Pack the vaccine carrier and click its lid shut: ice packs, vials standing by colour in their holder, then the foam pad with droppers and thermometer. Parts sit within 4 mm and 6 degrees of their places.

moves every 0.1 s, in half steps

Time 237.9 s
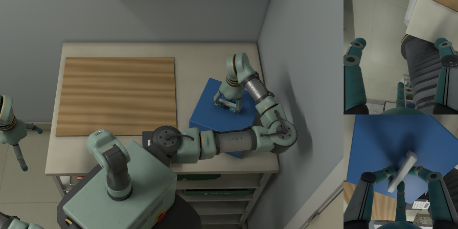C557 R564837481500600500461500408029t500479650i520512647m480512647e594790418 L381817422500600500565500576142t500582647i571459647m429459647e350763358

Rt500515497i490493498m509494498
Rt500511497i490492497m510493497
Rt500517494i491491496m509492496
Rt500521491i494491495m507491495
Rt500523489i498491496m504491496
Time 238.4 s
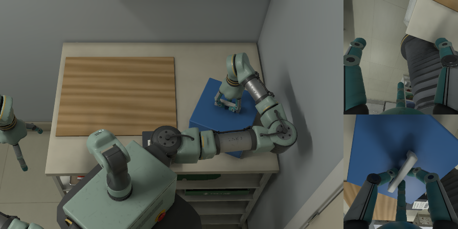C557 R564836481500600500461500408021t500486650i517512648m484512648e594790418 L381817422500600500565500576142t500582647i571459647m429459647e351763359

hold
Rt500508496i501497499m498497499
Rt500512493i502494498m497494498
Rt500516491i502492498m496492498
Rt500521487i502489497m496489497
R499494496t500525485i502487498m497488498
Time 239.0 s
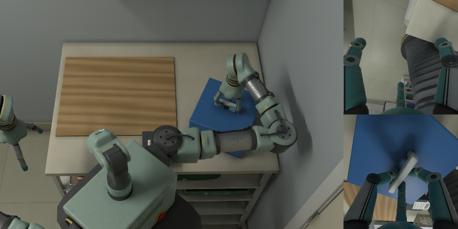C557 R565837481500600501461500408023t500487648i518513646m482513646e594790418 L381817422500600500565500576142t500582647i571459647m429459647e350763358

R499492496i501486498m498487498
hold
R499490496
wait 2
R499492496t500504499i500498500m500498500
R499494496t500501500i500499500m500499500
Rt500499500i501500500m499500500
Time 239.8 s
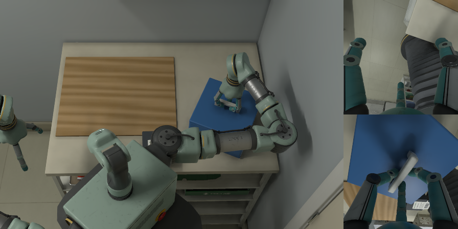C557 R564837481500600500461500408024t500486649i518514647m482514647e594790418 L381817422500600500565500576142t500582647i571459647m429459647e350763358

R499494496t500499499i502501500m498501500
R499480496t500498499i503501500m496501500
R503460497t500498499i504502500m495502500
R513432498t500483498i511504500m489505500e501462504 Le501500503
